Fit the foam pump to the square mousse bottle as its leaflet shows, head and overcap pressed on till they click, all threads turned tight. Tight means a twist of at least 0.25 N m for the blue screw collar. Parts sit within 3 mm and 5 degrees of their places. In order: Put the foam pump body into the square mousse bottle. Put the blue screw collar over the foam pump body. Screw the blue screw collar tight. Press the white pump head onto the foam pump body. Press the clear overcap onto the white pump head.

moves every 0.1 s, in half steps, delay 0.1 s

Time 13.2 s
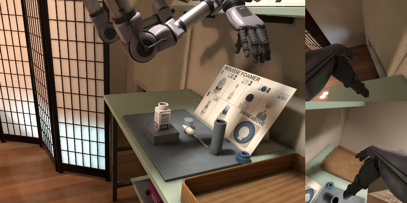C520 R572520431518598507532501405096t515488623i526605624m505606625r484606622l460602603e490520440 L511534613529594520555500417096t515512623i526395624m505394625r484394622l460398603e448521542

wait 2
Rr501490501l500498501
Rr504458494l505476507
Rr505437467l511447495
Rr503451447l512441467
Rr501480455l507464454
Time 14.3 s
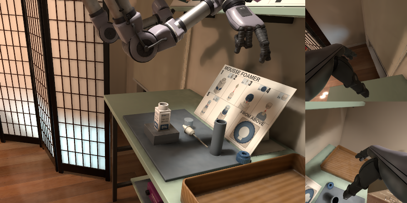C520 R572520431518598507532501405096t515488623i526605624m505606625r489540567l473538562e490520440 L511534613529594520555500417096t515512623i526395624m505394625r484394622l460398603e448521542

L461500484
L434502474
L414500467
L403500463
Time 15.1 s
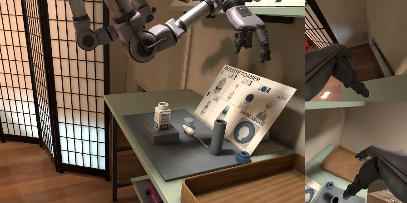C520 R571520431518598507532501405096t515488623i526605624m505606625r489540566l473538560e490520440 L482534601530593520555500417096t515512623i526395624m505394625r484394622l460398603e420530535

hold
hold
L500500500
hold
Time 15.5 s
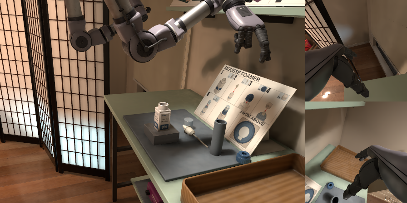C520 R572520431518598507532501405096t515488623i526605624m505606625r489540566l473538560e490520440 L479534600529594520555500417096t515512623i526395624m505394625r484394622l460398603e418530535

R498504499
R493520497
R486540495
R477560491
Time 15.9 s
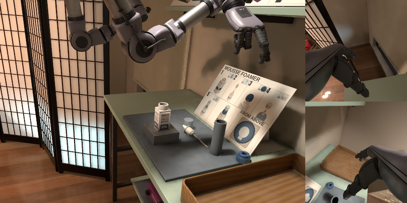C520 R571522430518598507532501405096t515488623i526605624m505606625r489540566l473538560e488521439 L479534600529594519555500417096t515512623i526395624m505394625r484394622l460398603e418530535

R471572488
R471576488
R473572490
R480556492
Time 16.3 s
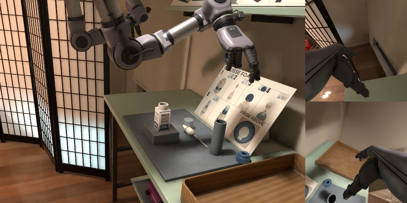C520 R566536428518598507532501405096t515488623i526605624m505606625r489540566l473538560e478526435 L479534600529594519555500417096t515512623i526395624m505394625r484394622l460398603e418530535

R484540493
R493520497
R498508499
hold
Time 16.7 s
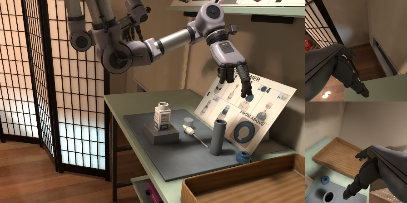C520 R562545427518598507532501405096t515488623i526605624m505606625r489540566l473538560e471528433 L479534600529594519555500417096t515512623i526395624m505394625r484394622l460398603e418530535

hold
B500500501
B499501508
B497501520
B496502533
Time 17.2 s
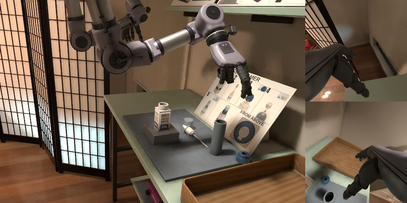C520 R563545429518598507533501406096t515488623i526605624m505606625r489540566l473538560e471528434 L477534601529594520557500418096t515512623i526395624m505394625r484394622l460398603e415530534

B494503546
L500500502 B493504557
B491504567
B491505572
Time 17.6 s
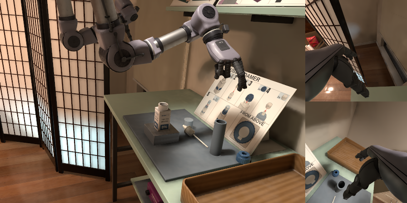C520 R564545450517598509546501411096t515488623i526605624m505606625r489540566l473538560e473528443 L454534608526594524568500427096t515512623i526395624m505394625r484394622l460398603e401530533

B490505575
B490505578
B490504577
B491504571
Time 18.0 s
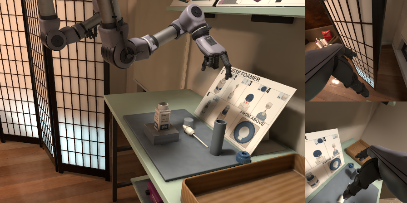C520 R560545478515598512563501422096t515488623i526605624m505606625r489540566l473538560e472528452 L421534611521594528581500441096t515512623i526395624m505394625r484394622l460398603e386530529

B492504566
B493504558
B494503547
B496502534
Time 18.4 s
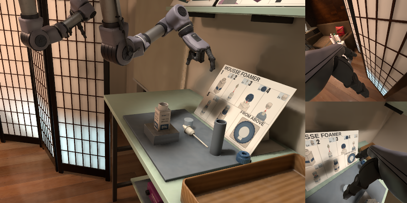C520 R549545507512598515578501437096t515488623i526605624m505606625r489540566l473538560e469528464 L385534608514594532592500460096t515512623i526395624m505394625r484394622l460398603e368530519

B497501521
hold
hold
hold
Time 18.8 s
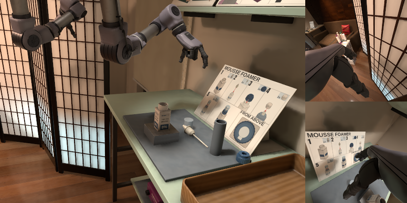C520 R546545514511598516581501442096t515488623i526605624m505606625r489540566l473538560e469528466 L377534606512594533594500465096t515512623i526395624m505394625r484394622l460398603e366530517

hold
hold
R500520485503488499500t500502501i500498501m500498500
R501542472504476500500t500505501i499495501m500494500
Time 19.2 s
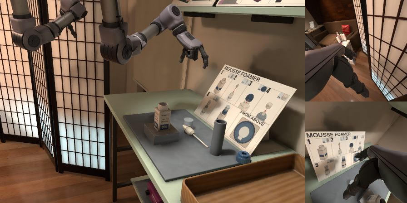C520 R546545514511598517582501442096t515488623i526605624m505606625r489540566l473538560e468529463 L377534606512594533594500465096t515512623i526395624m505394625r484394622l460398603e366530517

R500556459504468500500t500508501i499492501m500491500
R502558458507464499500t500510501i499491500m500490500
R501560455509464499500t500510500i499490500m500490500
R501562457508464501500t500510500i499490500m500490500
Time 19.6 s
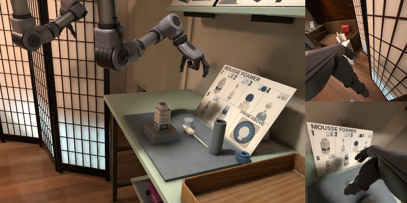C520 R546557506506597522593502463082t515498625i525594626m505595625r489540566l473538560e467532442 L377534606512594533594500465096t515512623i526395624m505394625r484394622l460398603e366530517

R501562457507464499500t500510500i499490500m500489500
R501560457507464499500t500511500i499490500m500489500
R501560457509464499500t500511500i499490500m500489500
R502560458509464499500t500508500i500497500m500496500r500500499l500500499
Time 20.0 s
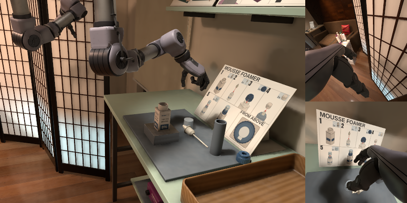C520 R546570497500596528599503489055t515511625i524581626m505581625r489540566l473538560e470529420 L377534606512594533594500465096t515512623i526395624m505394625r484394622l460398603e366530517

R503562456507464499500t500498500r500501500l500500499
R503564456506462500500t500499500i500498500m500498500r500500501l500500501
R502564458506462500500t500501500i500498500m500498500r500500501l500500501
R502562458509464499500t501517497i499492499m500492498r500500498l500500499
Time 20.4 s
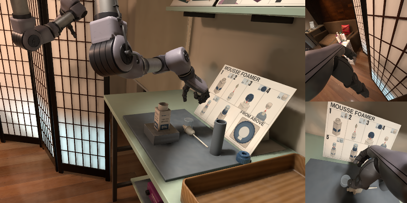C520 R546582489493595531599503513050t515514625i523579626m505578625r489540566l473538559e474524408 L377534606512594533594500465096t515512623i526395624m505394625r484394622l460398603e366530517

R501562457509464499500t500501500i500499500m500499500r500500499l500500499
R502560458507464499500t500498500
R505552463504470500500t499494501m500503501r500500501l500500501
R503540471504478500500
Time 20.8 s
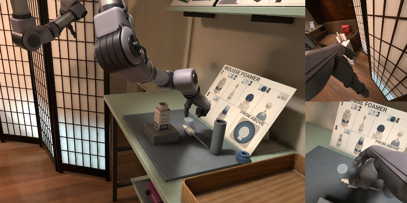C520 R546596480484593533591501542043t515518624i523576626m505575625r489540565l473538559e481518399 L377534606512594533594500465096t515512623i526395624m505394625r484394622l460398603e366530517

R501524481504486500500
R499512491502492501500
hold
hold
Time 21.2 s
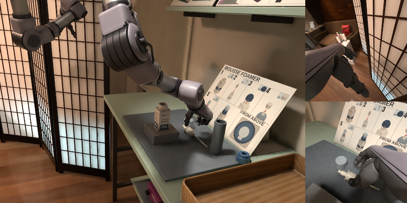C520 R546601476480592534586500550044t515517624i523576626m505576625r489540566l473538560e483517399 L377534606512594533594500465096t515512623i526395624m505394625r484394622l460398603e366530517

hold
R498516504
R498532506499502497500
R495536507
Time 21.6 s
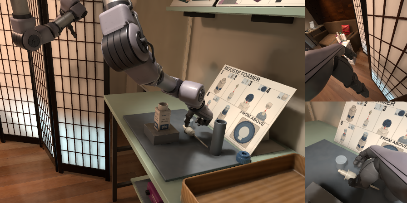C520 R546602476480592533586500551044t515517624i523576626m505576625r489540566l473538560e483518400 L377534606512594533594500465096t515512623i526395624m505394625r484394622l460398603e366530517

R495532507t500503500i500497500m500498500
R498528506t500506500i499494500m500495500
R498526506m500495500
R498518504t500505500i499494500m500495500
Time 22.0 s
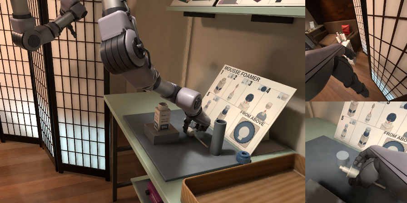C520 R546610478481592533587500550036t515521624i523572626m505573625r489540566l473538560e481522407 L377534606512594533594500465096t515512623i526395624m505394625r484394622l460398603e366530517

Rt500504500i499494500m500495500
R500500500t500504500i499494500m500495500
Rt500501500i499493500m500495500
Rt500504499i500497499m500498499
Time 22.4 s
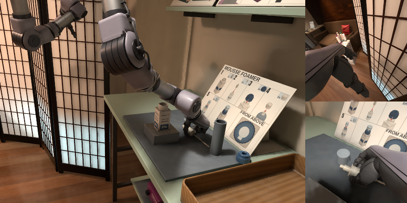C520 R546611478481592533587500550028t515524625i522566626m505567626r489540566l473538560e480522407 L377534606512594533594500465096t515512623i526395624m505394625r484394622l460398603e366530517

Rt501513497i500494498m500496498r500500498l500500498
Rt502521494i499492497m500493497r500500497
Rt503522494i499489497m500492497r500500497l500500497
Rt502521494i499488497m500490497r500500497
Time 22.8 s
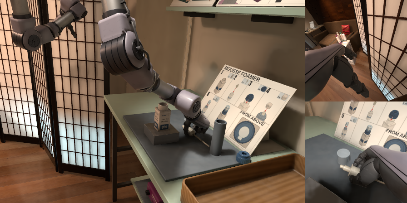C520 R545611478481592533587500550023t515527624i522565626m505566625r489540564l473538558e480522407 L377534606512594533594500465096t515512623i526395624m505394625r484394622l460398603e366530517

Ri499487496r500500497l500500498
Rr500500497l500500498
Ri499489496r500501497l500500498
R498496499
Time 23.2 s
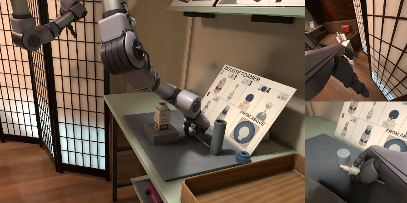C520 R545611478481592533587500550019t514529624i522562625m505563624r489540560l473538555e480522407 L377534606512594533594500465096t515512623i526395624m505394625r484394622l460398603e366530517

R493476497r500501497l500501498
R485456494500498500500
R483446495499488502500
R484446502497476501500r500501499l500501498
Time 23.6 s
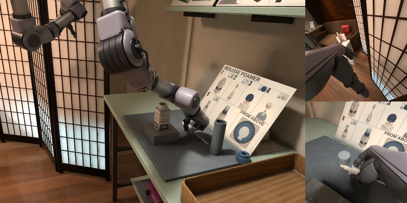C520 R543605477481593533586500551017t515530623i522562625m505563624r488542557l473538553e480519400 L377534606512594533594500465096t515512623i526395624m505394625r484394622l460398603e366530517

R484448513497466501500t502519494i499489497m500492497
R480452522497462501500
R478458532497462503500
R477464540497462503500
